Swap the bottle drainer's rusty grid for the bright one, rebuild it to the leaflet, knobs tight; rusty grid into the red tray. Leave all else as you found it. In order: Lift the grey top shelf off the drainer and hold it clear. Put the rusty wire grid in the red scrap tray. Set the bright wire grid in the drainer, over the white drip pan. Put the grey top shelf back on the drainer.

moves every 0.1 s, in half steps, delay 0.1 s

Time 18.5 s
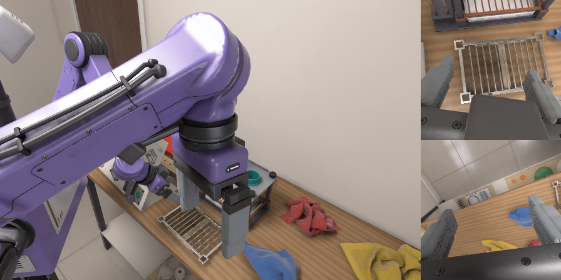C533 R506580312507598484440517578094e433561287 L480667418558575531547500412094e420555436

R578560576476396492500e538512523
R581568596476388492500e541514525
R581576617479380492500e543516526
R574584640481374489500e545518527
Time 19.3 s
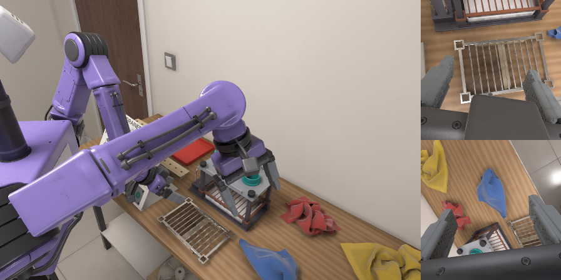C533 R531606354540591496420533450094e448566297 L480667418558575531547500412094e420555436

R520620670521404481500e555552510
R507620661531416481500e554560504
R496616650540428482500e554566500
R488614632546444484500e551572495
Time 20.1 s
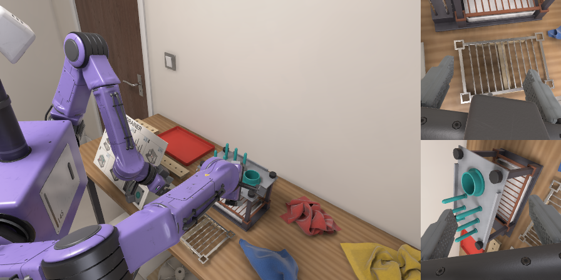C533 R532646404536568564488572431094e466587301 L480667418558575531547500412094e420555436

R471564558555490493500e527580490
R469554547552496493500
R471546533549500493500
R472540522547504492500
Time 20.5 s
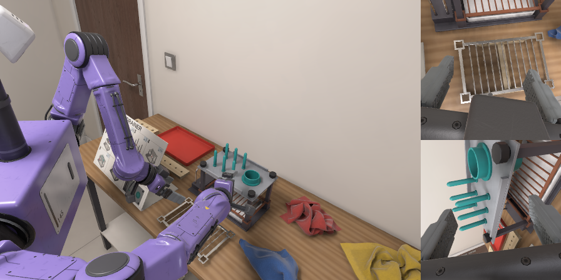C533 R527657414534542584495590457094e471601299 L480667418558575531547500412094e420555436

R475532511544508494500
R476528502539510494500e504560491
R480522498534512495500e502548494
R480522493529512494500e500546493
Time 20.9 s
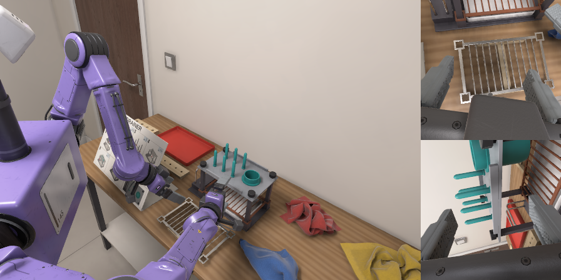C533 R522663416539518590497598481094e473613297 L480667418558575531547500412094e420555436

R484518491525510496500e501540496
R487514491520510497500
R490510490515508496500
R491508491511508498500
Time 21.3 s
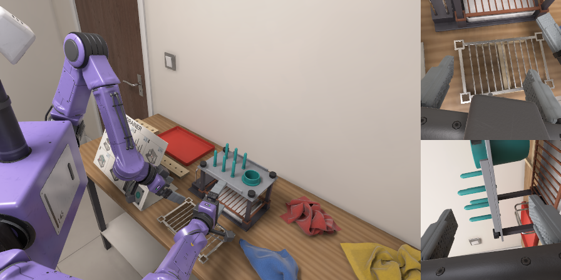C533 R519666415545505589499600495094e473620297 L480667418558575531547500412094e420555437

R495506494
R497504498506502499500
hold
hold
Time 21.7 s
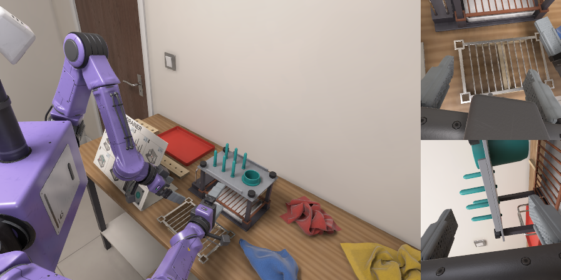C533 R519667414548500588500600500094e473624296 L480667418558575531547500412094e420555437

hold
R514500525500500500464
R529500548500500500460
R538500564500500500460
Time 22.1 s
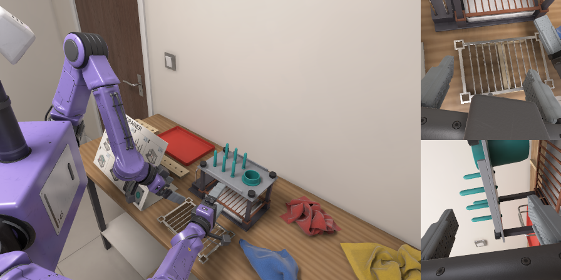C533 R520667416548499588500600501076e473625297 L480667418558575531547500412094e420555437

R536500560499500502475
R528502550
R522500541498500499496
R519500536e504500542
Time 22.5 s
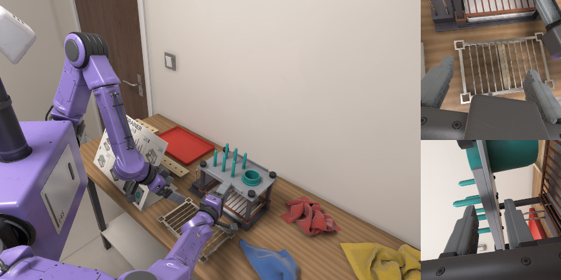C533 R526667426547500588500600500032e475627307 L480667418558575531547500412094e420555437

R517498532
R512500524
hold
hold
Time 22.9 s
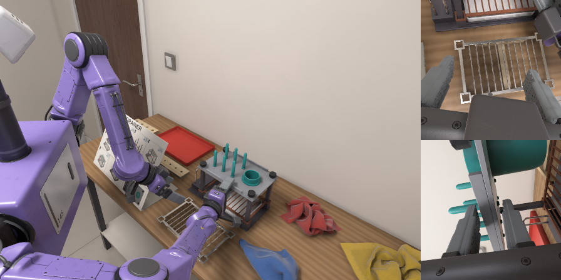C533 R528667431547500588501600500032e476627314 L480667418558575531547500412094e420555436

R500500497500500500468
hold
hold
hold
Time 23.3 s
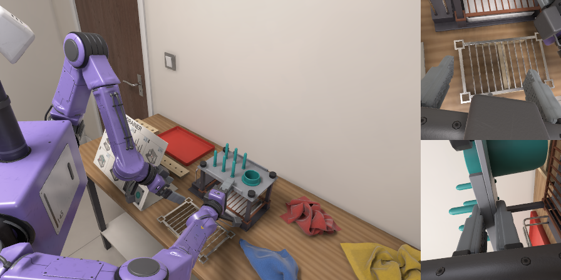C533 R529667431547500588500600500016e476627314 L480667418558575531547500412094e420555436

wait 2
R498498499
R498494499503500500500
R498490496504500498500
R498484496
R498480496
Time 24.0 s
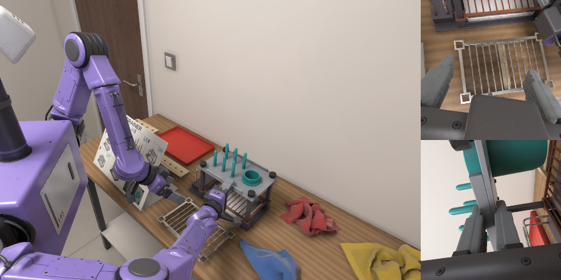C533 R529667431548500588500600500016e476627314 L480667418558575531547500412094e420555436

R497476498
R497474498
R497476498
R498480499
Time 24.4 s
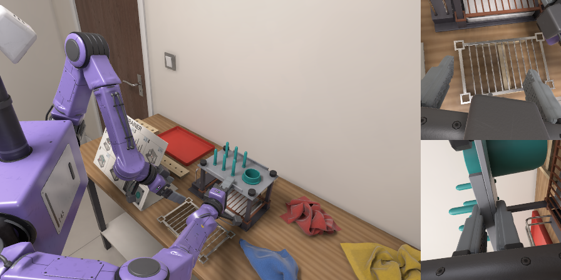C533 R529665431548500588500600500016e476626313 L481667418558575531547500412094e420555436

hold
hold
R497492498
hold
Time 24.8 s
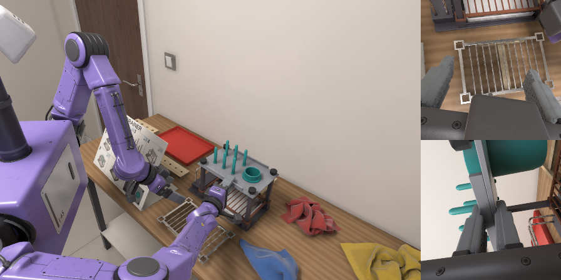C533 R529663431547500588500600500016e476625313 L481667418558575531547500412094e420555436

hold
hold
R497482498
R497466498
R498444496
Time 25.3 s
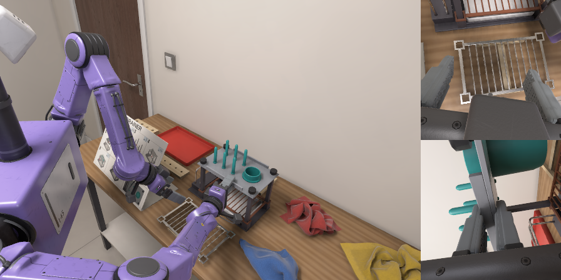C533 R529663431548500588500600500016e476625312 L481667418558575531547500412094e420555436

R500432493
R511422471504502498500
R522418449507506497500
R533432427507508497500
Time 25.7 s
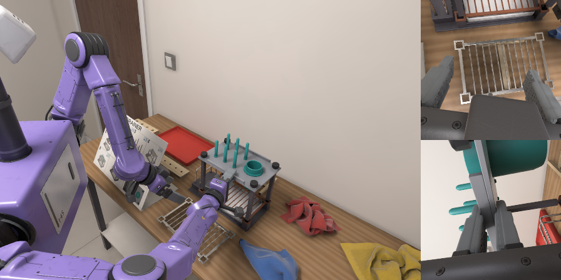C533 R529653429548501588500600499016e476618309 L480667418558575531547500412094e420555436

R538448416505510496500e486476438
R540466413505508496500e485484442
R543472413505510496500e482488443 L504500501499500502490
R543478413504510498500e481498442 L538508513493494510500
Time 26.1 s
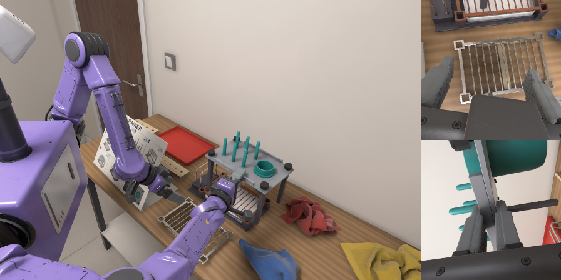C533 R535644416552500586500600500016e473612299 L481667418558575531547500412094e420555436

R544480408504512498500 L576516525487486518489
R546480405504510498500 L605522536481480523500
R549482405504510498500 L614524540478478526490
R549480405502510497500 L614524540478478526500
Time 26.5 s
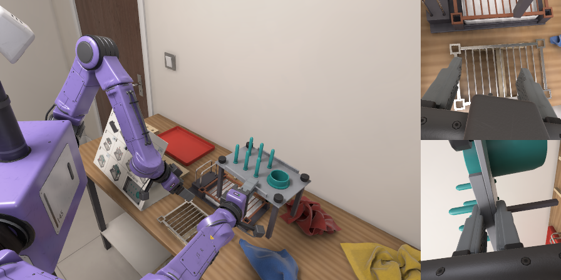C533 R543640400556500583500600500016e469611288 L491669421549582530553499415074e427559443

R547478404502512497500 L611522541478480526490
R545476404504512498500 L610522540480480525500
R546478402505512496500 L611522538480480525490
R545478404505510496500 L612522536480478525500
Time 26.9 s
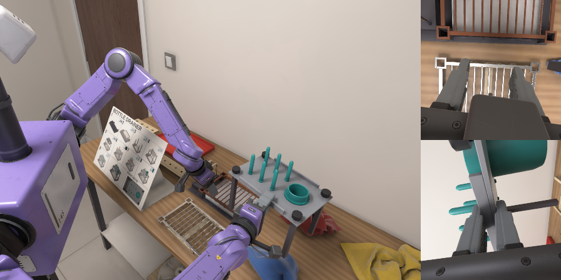C533 R552638383561501579499600499016e465611280 L511674429531592524564498423054e440571454

R546480405502510497500 L606520534480480525500
R543480413502510497500 L572514523486486517500
R537480425502510497500 L533506512
R524484443
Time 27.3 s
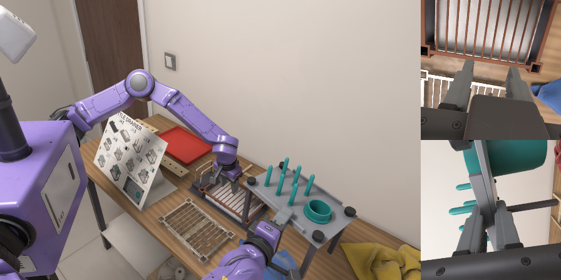C533 R560635367566502575499600499016e461610274 L530678435514598515573500432044e451589456

R514482461505504496500
R506488477
hold
hold
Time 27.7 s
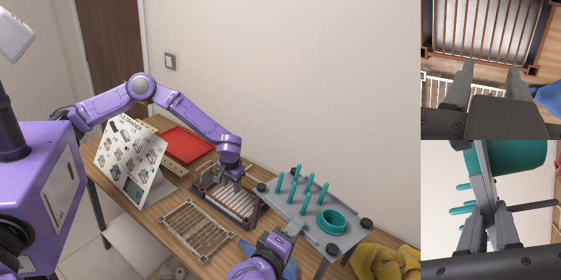C533 R563633358568501573499600500016e460608273 L530678435514598515573500432044e452590456

hold
R496494499504500495500
hold
hold
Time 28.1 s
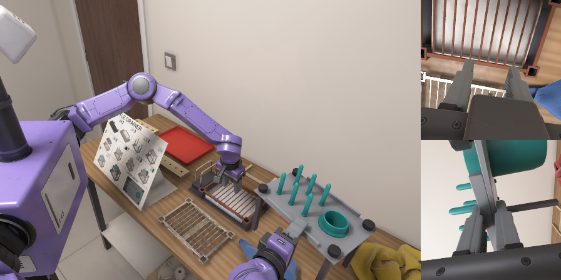C533 R564634358568501573499600500016e460608273 L531678435514598515573500432044e452590456

hold
R499494502
hold
R496492502
